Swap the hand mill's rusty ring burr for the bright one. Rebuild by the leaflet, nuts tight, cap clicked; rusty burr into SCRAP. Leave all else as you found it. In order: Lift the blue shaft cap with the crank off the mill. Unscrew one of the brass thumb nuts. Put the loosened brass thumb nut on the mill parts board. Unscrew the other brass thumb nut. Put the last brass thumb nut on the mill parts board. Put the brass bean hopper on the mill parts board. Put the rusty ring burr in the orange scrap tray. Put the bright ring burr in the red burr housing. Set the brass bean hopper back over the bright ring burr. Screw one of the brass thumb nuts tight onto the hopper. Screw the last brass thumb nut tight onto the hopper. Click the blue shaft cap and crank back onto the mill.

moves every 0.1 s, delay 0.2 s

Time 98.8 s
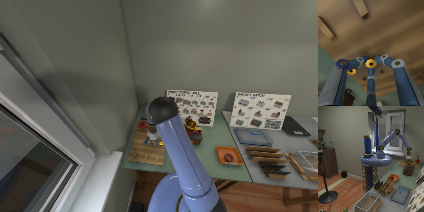C542 R488693354500600500460500591020t500482646i516509646m485509646e502565307 E500542

R513471504
R524469508
R532469511
R535470512t500514493i483491491m517490490
R536471513t500515493i481490490m519489489
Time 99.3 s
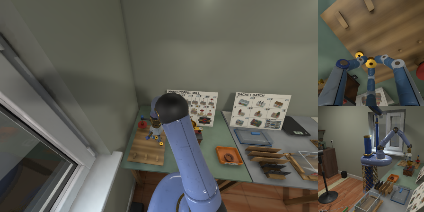C542 R495679356500600500459500591020t500482646i516509646m485509646e508557302 E500542

R538471514t500514494i483491491m517490491
R538472514t500515493i482490490m519489489
R539474513t500513494i484491491m517490491
R540478514t500511495i486492493m515491492e514497500
R540482514e512499503
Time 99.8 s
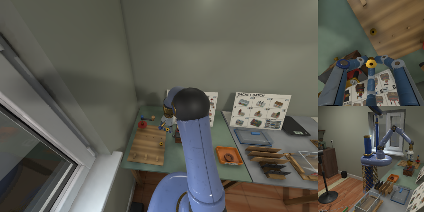C542 R515663364500600500460500591019t500483646i516509646m485510646e519551299 E500542

R537488513t500512494i485492492m516490491e512502506
R531495511500500500500m515491491e511503508
R519503507e506504508
R508508503m515491492
R502506500
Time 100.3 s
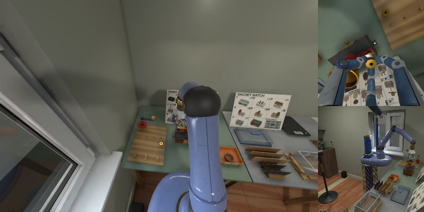C542 R534657370499600500459500591019t500483646i516510646m485510646e526551301 E500542

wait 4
R500500500
hold
hold
hold
R500501500
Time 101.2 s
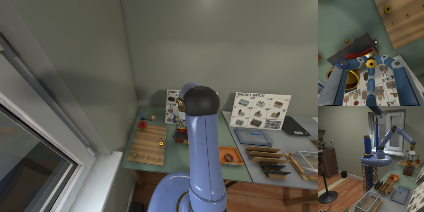C542 R535659371500600500459500591019t500483646i516510646m485510646e527552302 E500542

R501503499
R502504498
R502504498
R500505499
R500505500
Rt500511495m516491492
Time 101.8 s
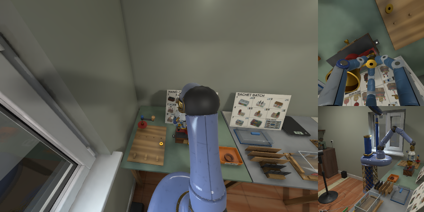C542 R536661370500600500459500591019t500483646i516510646m485510646e527552303 E500542

R500499500t500513494i483490491m518490490
R500500500i482490489m519489489
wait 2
Ri482490490
hold
Rt500512494i485492492m516491491
R501500500t500505498i493496497m507496497
R501500500500501500500t500499500i501500500m499500500
Ri501500500m499500500
R500501500500499500500t500498500i501501500m498501500
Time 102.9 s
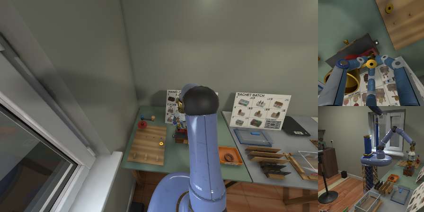C542 R536662370500600500459500591020t500483646i516510646m485510647e527553303 E500542

Rt500498500i501501500m498501500
R501501501t500497500i502501500m497501500
R507500510m498501500
R512500520
R494501511i499500499
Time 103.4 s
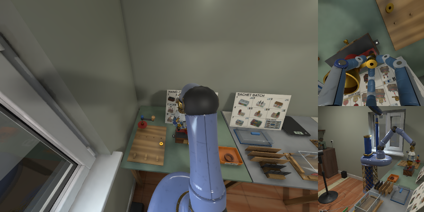C542 R536662371500600500459500591027t500479646i519512647m482512647e527553304 E500542

R469501491m499501500
R481499474i499500500m499500500
R512499471
R528500497
R518500527m503493499
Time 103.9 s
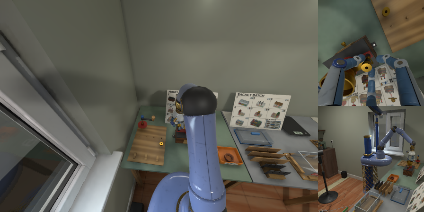C542 R533662369500600501459499591032t500477647i519512646m480518647e527553303 E500542

R489500526t500499500m501497499
R468502501i490499498
R482499477i497500499
R512500471t500508498
R528500497t500503499i500501500
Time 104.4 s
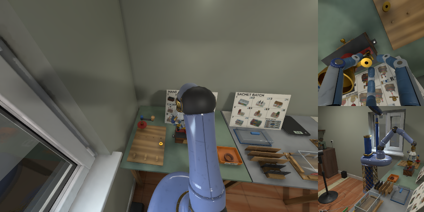C542 R531662372500600500459500591033t500472648i520511647m480512646e526554305 E500542

R518500527t500501500m503493499
R489500527m502497499
R468501501i491500498
R482499476i496500499m500499500e490489484
R513500471i499500500
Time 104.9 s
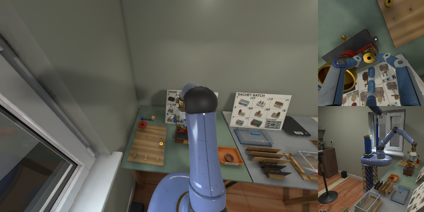C543 R535662374500600499459501591035t500472648i522512647m480513646e528555306 E500542

R528501498m500498500
R518501528
R489500527m501496499
R468501501i491500498
R482499476t500501499i496500499
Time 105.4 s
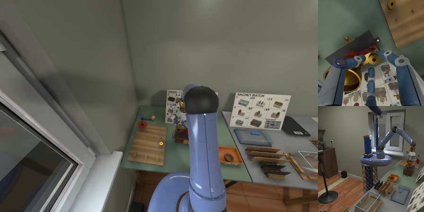C542 R539662374500600500459500591034t500477647i526511648m480513647e528554305 E500542

R512500471t500507498i499500500
R527500497
R518500527m503493499
R489500527i497501499m502497500
R468501502i491500497
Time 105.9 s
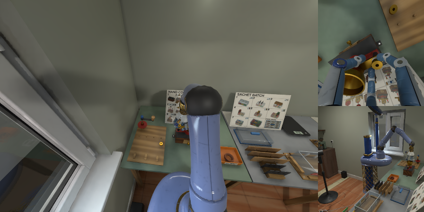C542 R538662370499600500459500591035t500477646i527509648m479513647e528552303 E500542

R482499477t500501500i496500499m500499500
R512500471t500507498i499500500
R528501497
R518501527m503493498
R489500527m501497499e491514516
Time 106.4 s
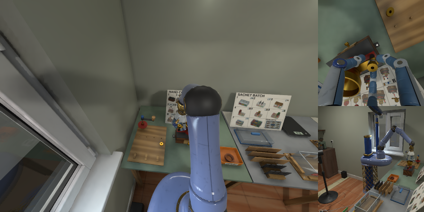C542 R537663367500600500459500591034t500476647i520511646m478517648e527551301 E500542

R468501502i489503498m500499500
R482499476t500501500i496500499
R513500471t500507498i499500500
R528500497
R517500528m504493499
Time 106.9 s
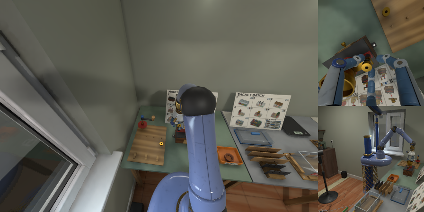C542 R533662369500600501459499591034t500476647i520512646m479518647e526553303 E500542

R489500527m502497499
R468501501i491500498m500499500
R482499477t500501500i497500499
R512500472t500507499
R528501497
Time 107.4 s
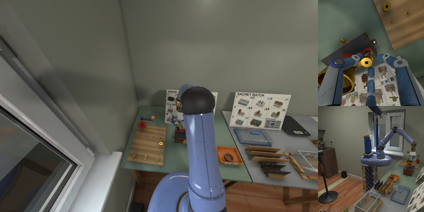C542 R531662372500600500459500591033t500473647i521511647m480512647e525554305 E500542

R518500527t500501500m502491498
R489500527m502497499
R468501501t500499500i490502498
R482499476
R512500471t500507498i499500500
